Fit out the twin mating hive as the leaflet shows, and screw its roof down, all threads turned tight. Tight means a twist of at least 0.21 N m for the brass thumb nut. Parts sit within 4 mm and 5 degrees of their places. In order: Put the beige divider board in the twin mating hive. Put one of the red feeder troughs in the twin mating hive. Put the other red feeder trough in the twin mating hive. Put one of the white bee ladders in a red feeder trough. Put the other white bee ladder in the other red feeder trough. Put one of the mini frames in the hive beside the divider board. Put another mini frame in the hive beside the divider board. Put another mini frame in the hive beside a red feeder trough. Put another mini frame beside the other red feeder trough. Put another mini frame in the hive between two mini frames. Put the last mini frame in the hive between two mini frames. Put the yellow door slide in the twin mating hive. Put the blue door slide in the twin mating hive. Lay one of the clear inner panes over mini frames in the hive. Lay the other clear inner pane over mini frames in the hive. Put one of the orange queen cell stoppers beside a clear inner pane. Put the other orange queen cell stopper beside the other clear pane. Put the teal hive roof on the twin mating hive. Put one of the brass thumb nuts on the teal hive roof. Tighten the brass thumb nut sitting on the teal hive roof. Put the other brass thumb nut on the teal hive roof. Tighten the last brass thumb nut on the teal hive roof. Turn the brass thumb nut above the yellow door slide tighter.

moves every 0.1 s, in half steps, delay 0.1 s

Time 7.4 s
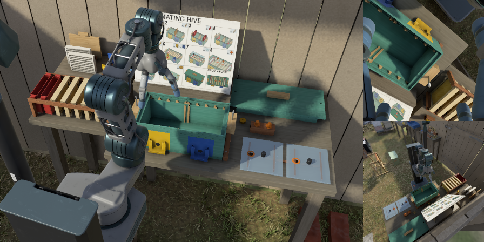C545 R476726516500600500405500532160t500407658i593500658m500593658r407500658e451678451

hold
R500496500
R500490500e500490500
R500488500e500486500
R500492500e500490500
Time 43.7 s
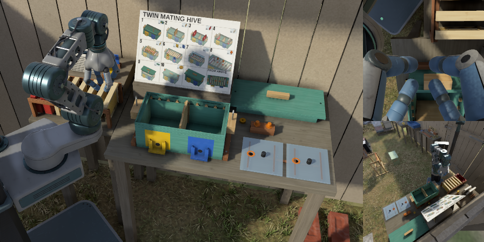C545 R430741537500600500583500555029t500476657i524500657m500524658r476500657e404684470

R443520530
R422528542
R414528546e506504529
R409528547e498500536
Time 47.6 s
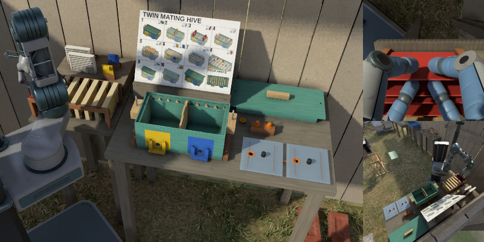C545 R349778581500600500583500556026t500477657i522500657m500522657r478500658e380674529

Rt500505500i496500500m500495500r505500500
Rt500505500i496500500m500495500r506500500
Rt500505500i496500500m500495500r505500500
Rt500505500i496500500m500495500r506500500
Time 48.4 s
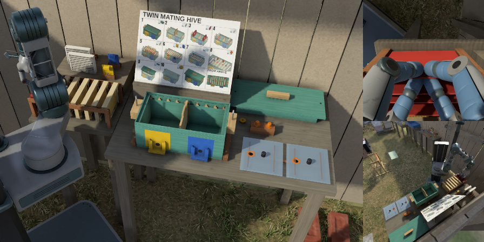C545 R349778581500600500583500556008t500486658i514500658m500514658r487500659e380674529

Rt500525484i467500474m500464474r537500472
Rt500527481i464500470m500462469r540500467
R500492500t500526482i465500471m500463470r539500468
R500476500i465500472
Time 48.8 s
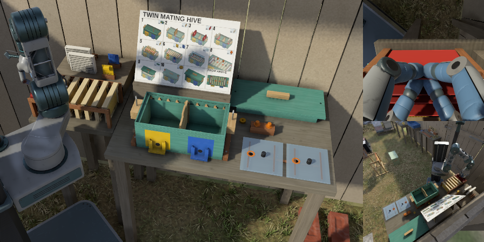C545 R349778581500600500583500556002t500489656i511500656m500511657r489500657e380674529

R500466500t500525483
R500464500
R500474500
R500488500
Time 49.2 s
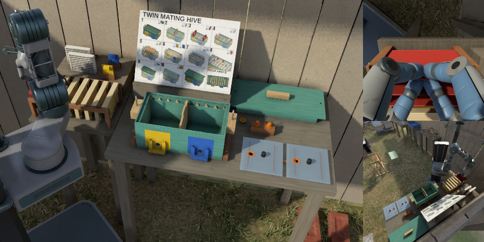C545 R349772581500600500583500556002t500489656i511500656m500511656r489500657e382674526

hold
hold
R500468500
R500432500
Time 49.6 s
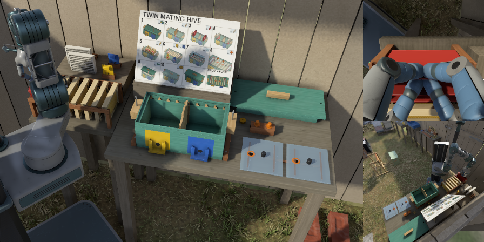C545 R349771581500600500583500556002t500489656i511500656m500511656r489500657e382674525

R501406498
R500394500
R500388500
R500388500
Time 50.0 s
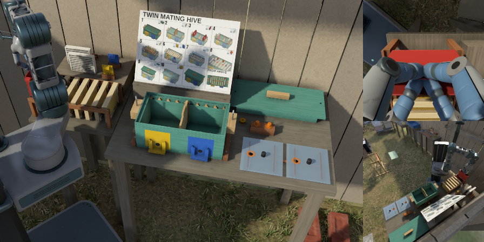C545 R349753581500600501583500556002t500489656i511500656m500511656r489500657e385674519

R500388500
R502390501
R507400498
R519416494
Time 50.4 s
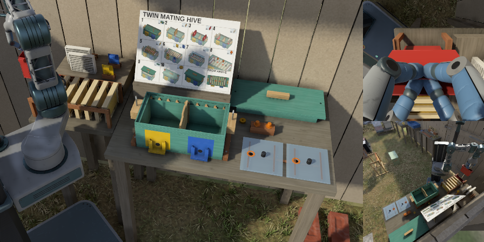C545 R349729581500600501583500556002t500489656i511500656m500511656r489500657e385674518

R541440488
R565462483
R587486477
R597502472
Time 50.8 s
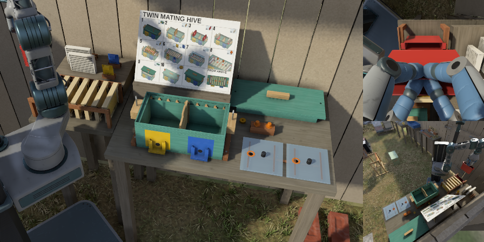C545 R357715579500600501583500556002t500489656i511500656m500511656r489500657e387674517

R604508470
R608508468498502499500
R610508469
R610508469
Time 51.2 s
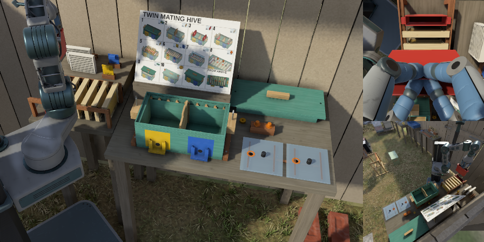C545 R379716572500600500583500555002t500489656i511500656m500511656r489500657e396676506

R608508470
R607508469e526502465
R608508468m499463470r539499467
R610508469m499463470
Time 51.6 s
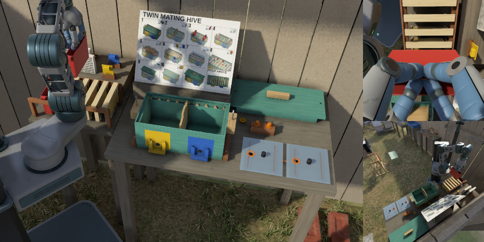C545 R402718565499600500583500555002t500489656i511500656m500511656r489500657e401677497

R608508470m499463470
R608508470t499524484m499463470
R610508469m499463470
R610508469m498463470
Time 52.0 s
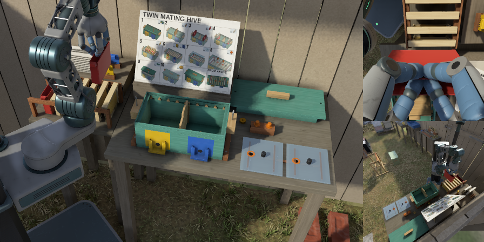C545 R425720558499600500583501555002t500489656i511500656m500511656r489500657e405676493

R608508470m498463470
R610508472m498463470r539499467
R610510472i465499472m498463470r539499467
R611510470t499524484i465499472m498463470r539499467
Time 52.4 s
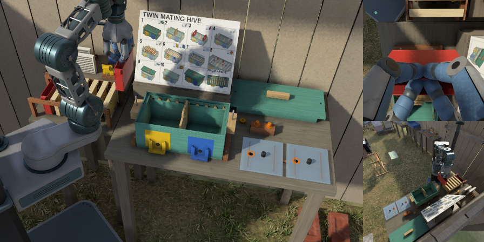C545 R448722551499600500583501555002t500489656i511500656m500511656r489500657e410675494

R610508469t499524484i465499472m498463470r539499467
R611508470t499524484i465499472m498463470r539499467
R610508472t499524484i465499472m498463470r539499467
R610508472t499524484i465499472m498463470r539499467
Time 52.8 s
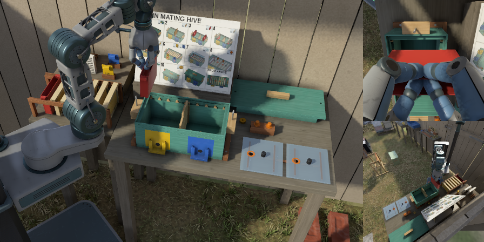C545 R472724544499600500583501555002t500489656i511500656m500511656r489500657e420673497

R610508472t499524484i465499472m498463470r539499467
R611510470t499524484i465499472m498463470r539499467
R611510470t499524484i465499472m498463470r539499467
R611510470t499524484i465499472m498463470r539499467
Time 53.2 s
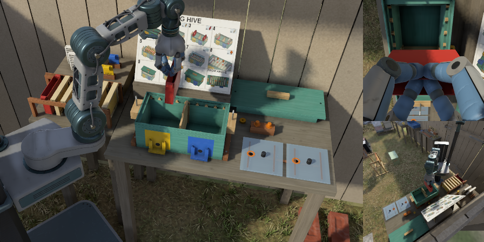C545 R495726537499600500583501555002t500489656i511500656m500511656r489500657e435676501

R610510472t499524484i465499472m498463470r539499467
R607512472t499524484i465499472m498463470r539499467
R598520475t499524484i465499472m498463470r539499467
R584534480t499524484i465499472m498463470r539499467
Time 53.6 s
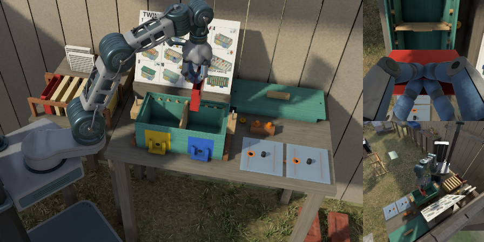C545 R518728531499600500583501555002t500489656i511500656m500511656r489500657e454684505

R559556487t499524484i465499472m498463470r539499467
R535572493t499524484i465499472m498463470r539499467
R514570498t499524484i465499472m498463470r539499467
R504558501t499524484i465499472m498463470r539499467
